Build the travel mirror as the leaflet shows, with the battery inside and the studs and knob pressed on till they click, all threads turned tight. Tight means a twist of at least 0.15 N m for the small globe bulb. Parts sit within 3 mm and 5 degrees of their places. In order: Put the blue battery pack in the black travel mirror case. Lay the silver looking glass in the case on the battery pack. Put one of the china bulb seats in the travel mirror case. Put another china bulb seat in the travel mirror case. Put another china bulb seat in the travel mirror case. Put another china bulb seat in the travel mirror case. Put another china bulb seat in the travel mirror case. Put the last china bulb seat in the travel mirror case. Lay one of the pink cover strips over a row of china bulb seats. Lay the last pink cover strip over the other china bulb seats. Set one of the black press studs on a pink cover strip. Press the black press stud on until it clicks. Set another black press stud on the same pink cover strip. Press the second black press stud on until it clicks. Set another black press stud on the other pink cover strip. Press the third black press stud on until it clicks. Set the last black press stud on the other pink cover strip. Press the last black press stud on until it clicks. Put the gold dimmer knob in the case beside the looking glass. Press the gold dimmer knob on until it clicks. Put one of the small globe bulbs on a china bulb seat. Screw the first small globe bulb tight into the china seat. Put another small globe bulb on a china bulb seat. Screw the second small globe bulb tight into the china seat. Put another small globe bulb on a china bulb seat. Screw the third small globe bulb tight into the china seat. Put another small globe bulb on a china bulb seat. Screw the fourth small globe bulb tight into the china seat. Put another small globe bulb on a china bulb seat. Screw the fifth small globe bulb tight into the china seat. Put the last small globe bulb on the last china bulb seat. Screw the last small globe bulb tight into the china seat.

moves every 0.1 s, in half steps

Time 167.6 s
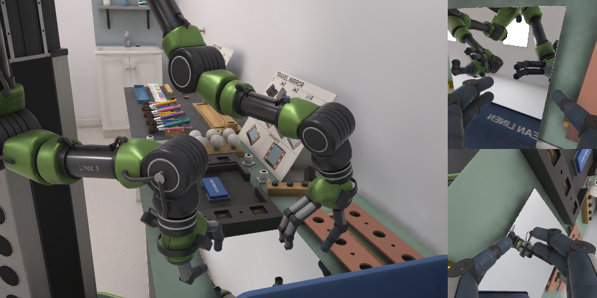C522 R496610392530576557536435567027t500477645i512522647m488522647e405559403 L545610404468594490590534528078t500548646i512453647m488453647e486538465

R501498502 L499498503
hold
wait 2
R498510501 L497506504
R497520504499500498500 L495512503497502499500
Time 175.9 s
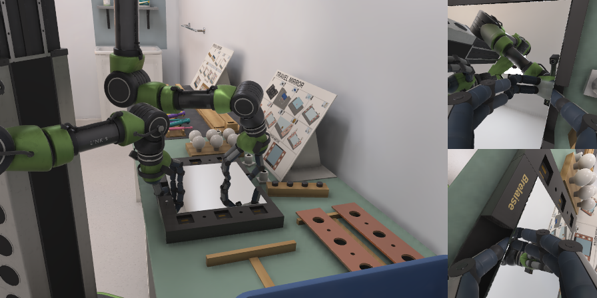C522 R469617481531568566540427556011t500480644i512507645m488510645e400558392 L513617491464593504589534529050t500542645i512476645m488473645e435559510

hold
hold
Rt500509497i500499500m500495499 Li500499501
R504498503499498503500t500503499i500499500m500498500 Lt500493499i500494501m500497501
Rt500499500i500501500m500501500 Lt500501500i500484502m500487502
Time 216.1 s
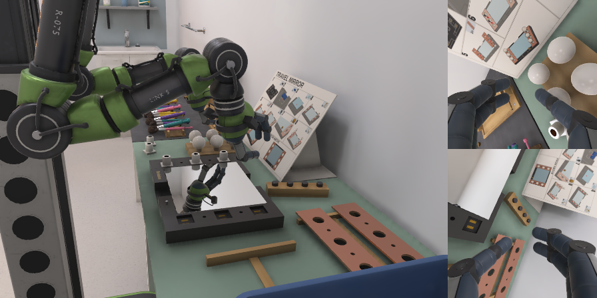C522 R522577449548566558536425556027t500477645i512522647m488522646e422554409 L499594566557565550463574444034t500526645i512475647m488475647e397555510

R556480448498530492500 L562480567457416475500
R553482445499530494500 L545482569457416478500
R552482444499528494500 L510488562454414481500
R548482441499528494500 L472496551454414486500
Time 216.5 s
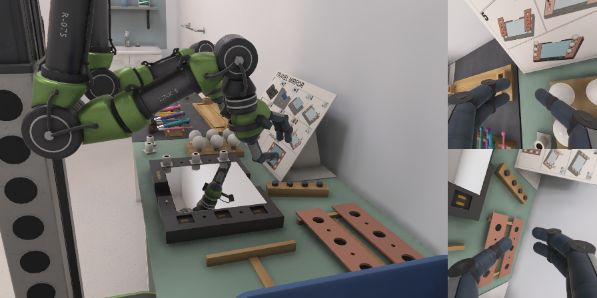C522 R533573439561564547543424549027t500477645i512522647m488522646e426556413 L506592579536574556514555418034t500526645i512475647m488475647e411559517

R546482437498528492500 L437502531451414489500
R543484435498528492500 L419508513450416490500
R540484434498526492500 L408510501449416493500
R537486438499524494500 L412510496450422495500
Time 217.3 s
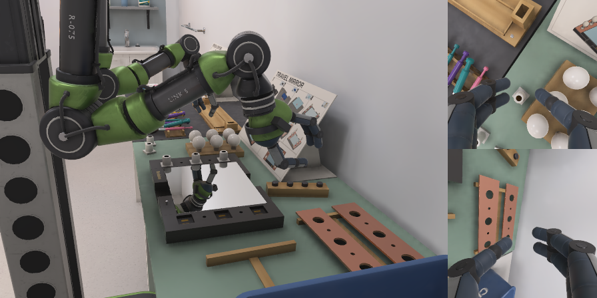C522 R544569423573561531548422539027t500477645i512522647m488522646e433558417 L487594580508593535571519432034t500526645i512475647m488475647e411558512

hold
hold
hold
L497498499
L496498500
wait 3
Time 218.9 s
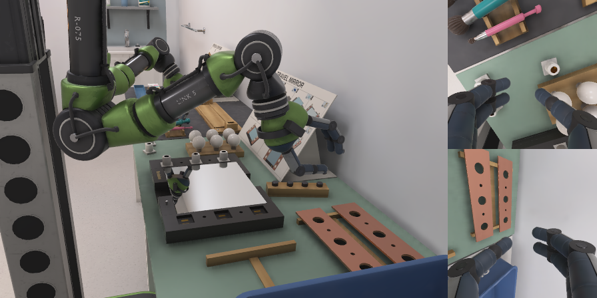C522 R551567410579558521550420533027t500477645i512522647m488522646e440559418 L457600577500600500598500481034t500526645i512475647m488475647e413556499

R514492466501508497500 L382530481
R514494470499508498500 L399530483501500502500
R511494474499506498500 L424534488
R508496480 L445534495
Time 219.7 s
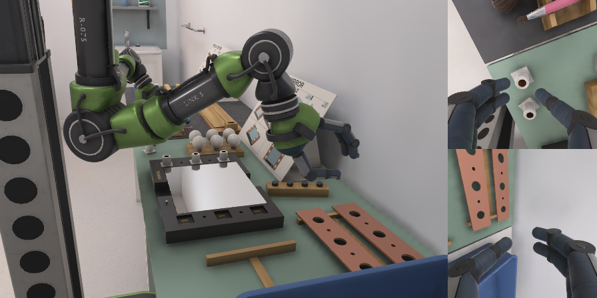C522 R554566403580557517551420530027t500477645i512522647m488522646e444559418 L436608573500600500599500483034t500526645i512475647m488475647e422554491

hold
hold
L500516500
L501532497
L501546497
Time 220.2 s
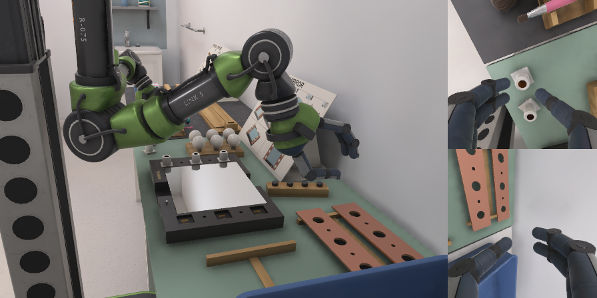C522 R554566403580557516551420530027t500477645i512522647m488522646e444559418 L436610573500600500598500483034t500526645i512475647m488475647e421554490

L501548497502500499500
L499542498
L499534498
L498520501
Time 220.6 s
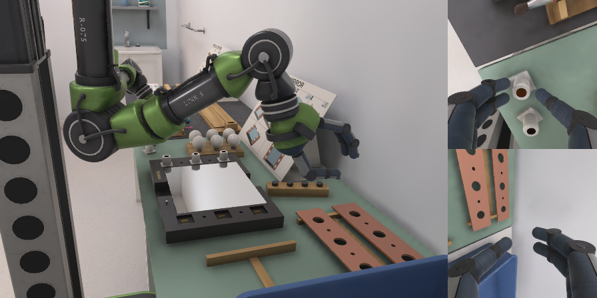C522 R554566403580557516551420530027t500477645i512522647m488522646e444559418 L436617573500600500598500483034t500526645i512475647m488475647e421554490

hold
L498502501
hold
hold
Lt500495500i500506500m500506500
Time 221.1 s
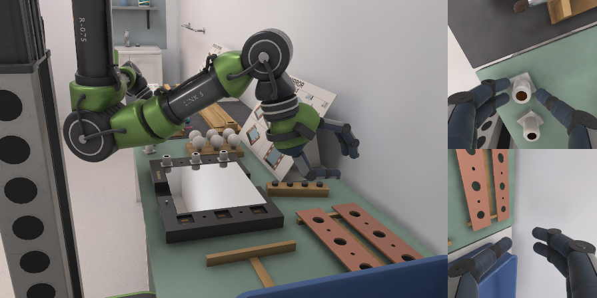C522 R554566403580557516551420530027t500477645i512522647m488522646e444559418 L436619573500600500598500483033t500526645i512475647m488476647e421554490

hold
Lt500495500i500506500m500506500
Lt500495500i500506500m500506500
Lt500495500i500506500m500506500
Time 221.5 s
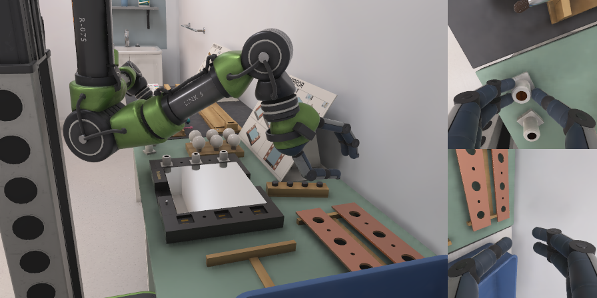C522 R554566403580557516551420530027t500477645i512522647m488522646e444559418 L436619573500600500598500483020t500520646i512482647m488482647e421554490

Lt500495500i500506500m500506500
Lt500497499i500503499m500503499
Lt500491497i500507497m500507497
Lt500486494i500511495m500511495
Lt500485493i500512495m500511495
L507488501t500484493i500512495m500512495
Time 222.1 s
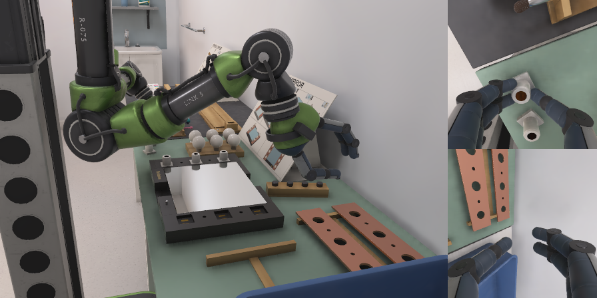C522 R554566403580557516551420530027t500477645i512522647m488522646e444559418 L436619573500600500598500483016t500518645i512484647m488484647e421554490

L522466502500504500500t500485494i500513495
L548444506500510500500t500486495
L580432510500518500500
L609428511500526500500
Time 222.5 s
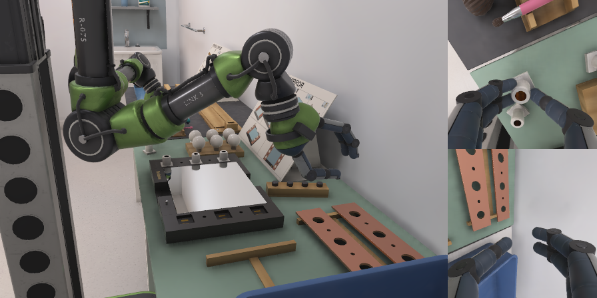C522 R554566403580557516551420530027t500477645i512522647m488522646e444559418 L443612574499600500598501478016t500517645i512484647m488484647e417554492

L630428507499532498500
L636428488499536498500
L632428454499540498500
L614434416499544498500
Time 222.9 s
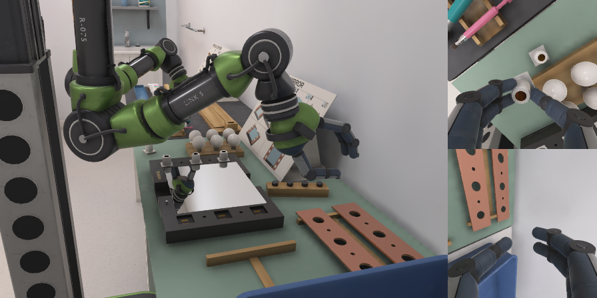C522 R554566403580557516551420530027t500477645i512522647m488522646e444559418 L468598571499600501590501456016t500517645i512484647m488484647e411557503

L589442381499546498500
L565452357498548496500
L545460344498550496500
L531466339496550497500
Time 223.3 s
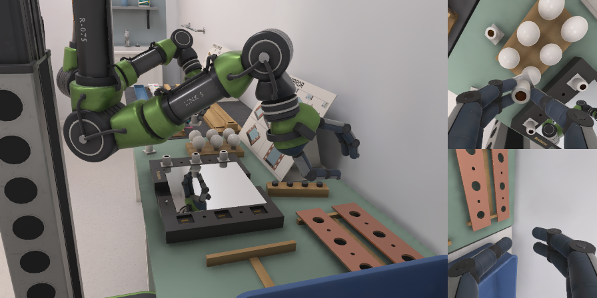C522 R554566403580557516551420530027t500477645i512522647m488522646e444559418 L480590547500600501574501433016t500517645i512484647m488484647e403556507

L520472336497552499500
L518474337497552499500
L518476335497552499500
L519478334497552499500
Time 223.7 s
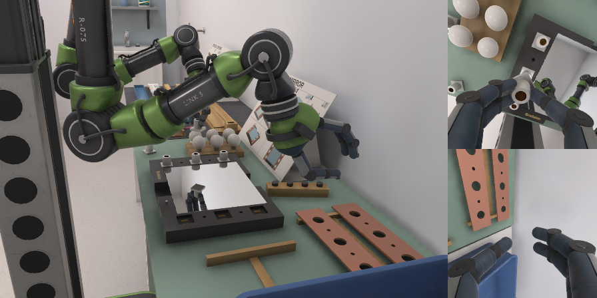C522 R554566403580557516551420530027t500477645i512522647m488522646e444559418 L483586523500600501554501416016t500517645i512484647m488484647e395555515

L521480333497552499500
L524488334497552499500
L526498335496552500500
L529510336496550500500
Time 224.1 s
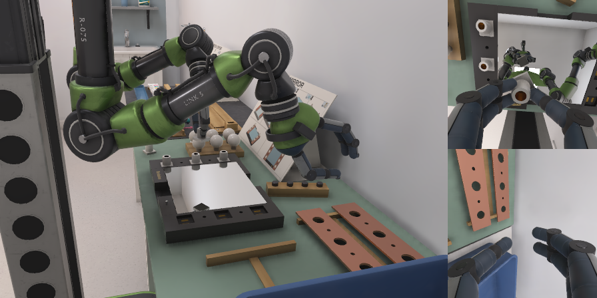C522 R554566403580557516551420530027t500477645i512522647m488522646e444559418 L488584491500600501522501402016t500517645i512484647m488484647e403558525

L535522337496548500500
L539536342497546499500
L543552349497544499500
L543562358498540501500
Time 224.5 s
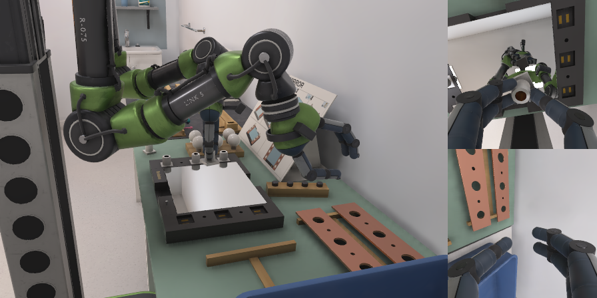C522 R554566403580557516551420530027t500477645i512522647m488522646e444559418 L495591465500600501495501400016t500517645i512484647m488484647e421559522

L543568371497534499500
L539568389497528499500
L531564409497524499500
L525560431497518499500
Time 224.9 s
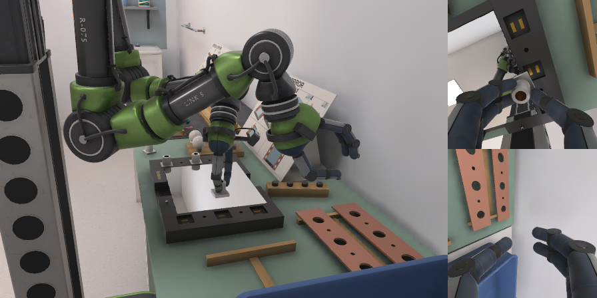C522 R554566402580557516551420530027t500477645i512522647m488522646e444559418 L502602446500600501479501402016t500517645i512484647m488484647e434558513

L518554452
L511542474
hold
hold
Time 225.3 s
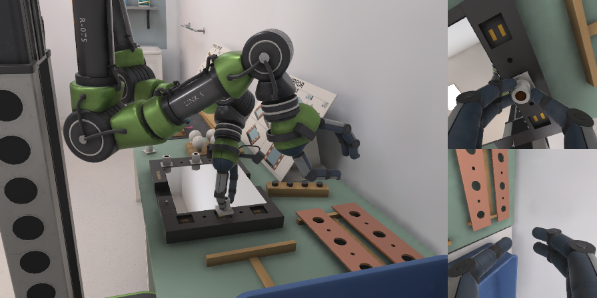C522 R554566402580557516551420530027t500477645i512522647m488522646e444559418 L504608441500600500476500403016t500517645i512484647m488484647e438557509

L498502501
L498500501
hold
L498498501500502500500
L496500500503504496500
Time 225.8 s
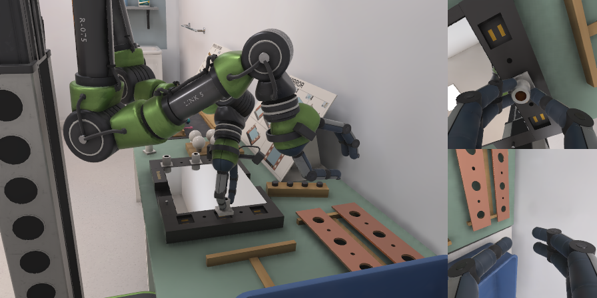C522 R554566402580557516551420530027t500477645i512522647m488522646e444559418 L504609441500600500476500403016t500517645i512484647m488484647e438557509

L494502501506508495500
L493506499
L494508501503504496500
L496510502
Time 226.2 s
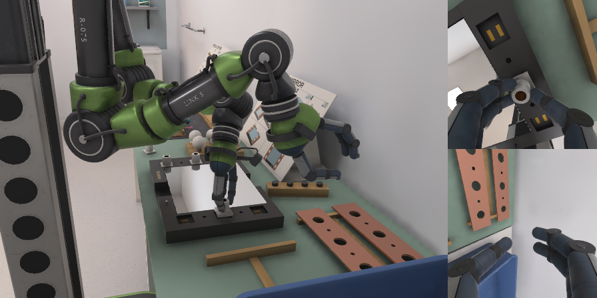C522 R554566402580557516551420530027t500477645i512522647m488522646e444559418 L503610441503600502472503404016t500517645i512484647m488484647e438557509

L496510502
L498510501
L498510501
L498510501
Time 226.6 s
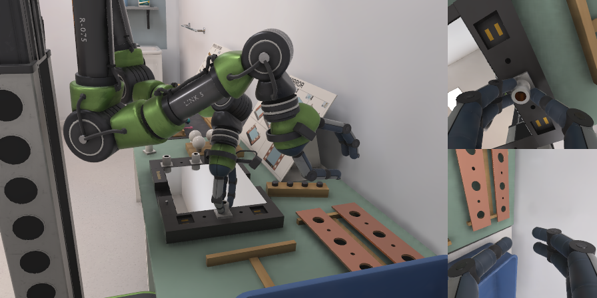C522 R554566403580557516551420530027t500477645i512522647m488522646e444559418 L503611441503600502472503404016t500517645i512484647m488484647e438557509

L498512501
L498498501
Lt500488496i500515494m500514495
hold
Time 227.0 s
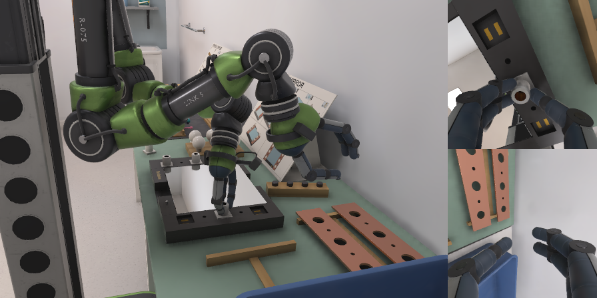C522 R554566403580557516551420530027t500477645i512522647m488522646e444559418 L503612441503600502472503404016t500517645i512484647m488484647e438557509

hold
hold
hold
L498500501
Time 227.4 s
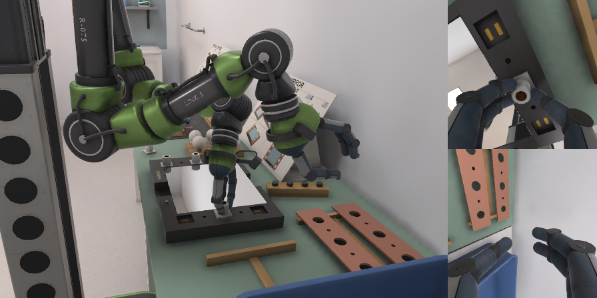C522 R554566403580557516551420530027t500477645i512522647m488522646e444559418 L503611441503600502472503404016t500518645i512485647m488485646e438557509

L498502501500498500500
L498502501500496500500
L496502502500494500500
L496500502500498500500
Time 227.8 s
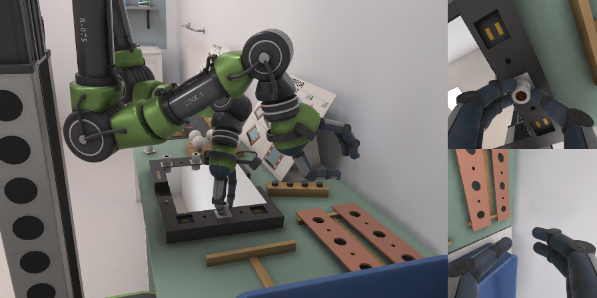C522 R554566402580557516551420530027t500477645i512522647m488522646e444559418 L503612441503600503474503404016t500518645i512485647m488485646e437557509

L496500500500502500500
L497498499500508500500
L499498498500508500500
L500498500500504500500
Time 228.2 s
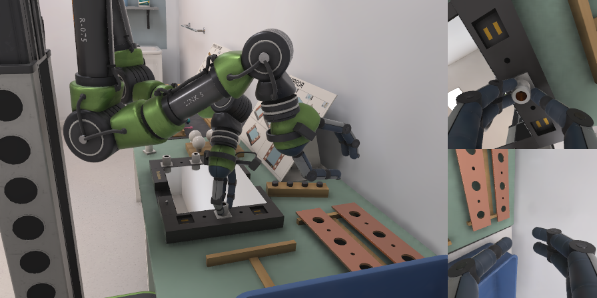C522 R554566402580557516551420530027t500477645i512522647m488522646e444559418 L503612441503600503472503404016t500518645i512485647m488485646e438557509

L501498502499498498500
L501498502499492498500
L499500503500492500500
L498500501500496500500
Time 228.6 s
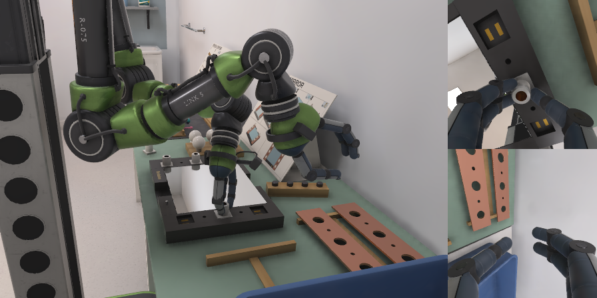C522 R554566403580557516551420530027t500477645i512522647m488522646e444559418 L503612441503600503474503403016t500518645i512485647m488485646e437557509

L496500502500502500500
hold
hold
hold
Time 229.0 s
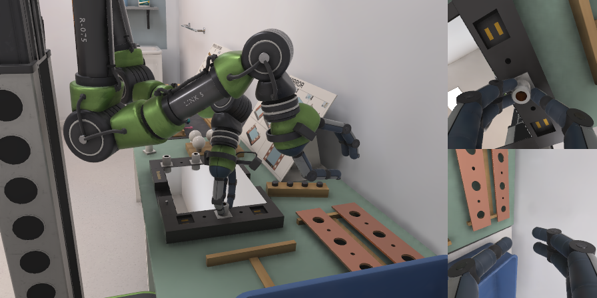C522 R554566402580557516551420530027t500477645i512522647m488522646e444559418 L503612441503600503473503404016t500518645i512485647m488485646e437557509

hold
L498498501
hold
L498498501500502500500
L498500501
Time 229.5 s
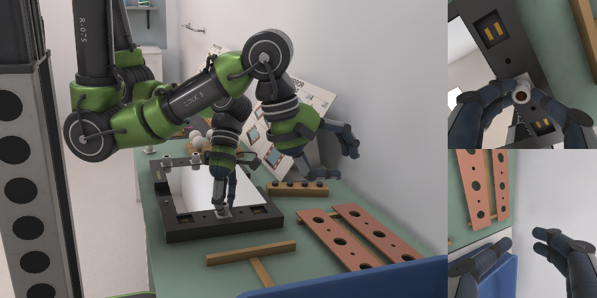C522 R554566402580557516551420530027t500477645i512522647m488522646e444559418 L503612441503600503473503404016t500518645i512485647m488485646e438557509

L498504501
hold
L498504501
hold
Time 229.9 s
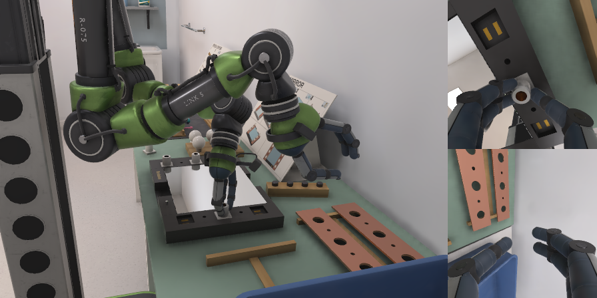C522 R554566402580557516551420530027t500477645i512522647m488522646e444559418 L503613441503600503472503404016t500518645i512485647m488485646e438557509

hold
hold
Lt500493498i500507498m500506498
Lt500499500i500501500m500501500
Lt500502500i500499500m500499500
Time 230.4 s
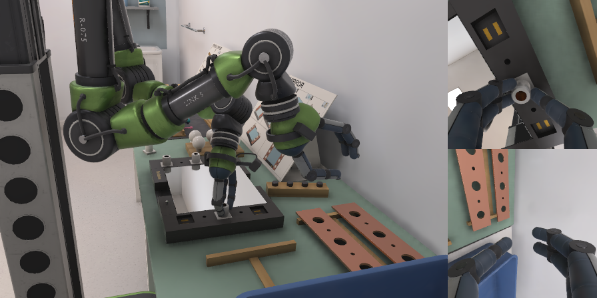C522 R554566403580557516551420530027t500477645i512522647m488522646e444559418 L503613441503600503472503404019t500519645i512483647m488483647e438557509

Lt500503500i500498500m500498500
Lt500504500i500497500m500496500
Lt500506500i500492500m500492500
Lt500504500i500492499m500492499
Li500495500m500495500
